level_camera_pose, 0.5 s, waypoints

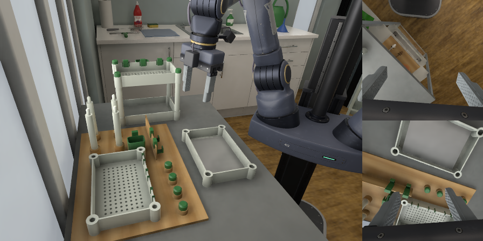R 53 272 602, -6 100 -3, 65 2 -76, 70. L 466 214 457, 0 100 0, 88 0 -48, 110. Base. Camera 506, 2 52 85, 100 -4 0
R513568400494600497565502424070 L616553364500600500588500452110 B500500500

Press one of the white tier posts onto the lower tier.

R465571405482598498516501401045
